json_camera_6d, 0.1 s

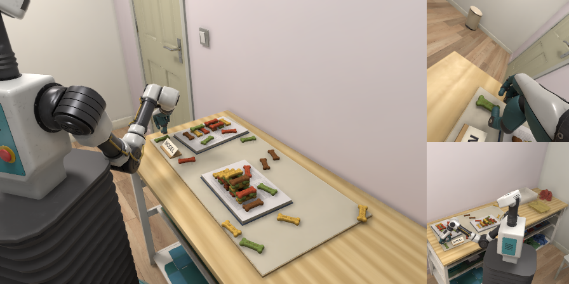R -230 -46 1447, 4 86 51, -52 -42 75, 15, tips 17 26 107, 17 68 108, 6 43 74, -10 40 66, -22 39 60. Base. Camera 734, -5 -86 -51
{"arm": {"position": [-0.230, -0.046, 1.447], "rotation": [-0.855, 0.297, -0.425, -0.516, -0.417, 0.748], "gripper": 0.015, "thumb": [0.017, 0.026, 0.107], "index": [0.017, 0.068, 0.108], "middle": [0.006, 0.043, 0.074], "ring": [-0.010, 0.040, 0.066], "little": [-0.022, 0.039, 0.060]}, "base": [0.000, 0.000, 0.000]}

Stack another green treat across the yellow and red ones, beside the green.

{"arm": {"position": [-0.230, -0.038, 1.453], "rotation": [-0.855, 0.297, -0.425, -0.516, -0.413, 0.750], "gripper": 0.015, "thumb": [0.017, 0.026, 0.107], "index": [0.017, 0.068, 0.108], "middle": [0.006, 0.043, 0.074], "ring": [-0.010, 0.040, 0.065], "little": [-0.021, 0.039, 0.059]}, "base": [0.000, 0.000, 0.000]}
